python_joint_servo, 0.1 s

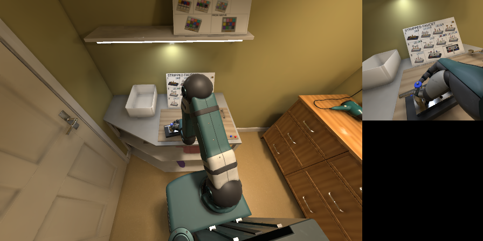R joints -8 45 138 -64 66, 543 107 107, 50 63 -59, 78 -62 0, 10, tips 15 28 124, 16 62 125, 6 45 63. Torso joints 655. Base. Head -12 52. Camera 14 157 821, 61 -13 -78, -21 -98 0
arm.servo_j([-0.142, 0.778, 2.406, -1.122, 1.150])
arm.gripper.move(0.010)
arm.move_thumb(0.015, 0.028, 0.124)
arm.move_index(0.016, 0.062, 0.125)
arm.move_middle(0.006, 0.045, 0.063)
torso.move(0.655)
base.move(0.000, 0.000, 0.000)
head.move(-0.211, 0.900)

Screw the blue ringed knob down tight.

arm.servo_j([-0.142, 0.778, 2.406, -1.122, 1.149])
arm.gripper.move(0.014)
arm.move_thumb(0.016, 0.026, 0.124)
arm.move_index(0.016, 0.064, 0.125)
arm.move_middle(0.006, 0.045, 0.062)
